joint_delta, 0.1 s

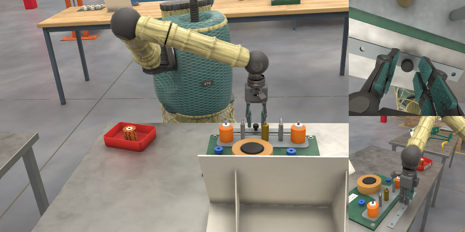R joints 126 18 61 106 -59 -68 95, 653 63 35, 0 -1 -100, -39 -92 1, 36. Torso joints 461. Camera 1928 -448 754, -89 14 -44, 20 97 -10

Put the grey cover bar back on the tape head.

R495498493504494511504500
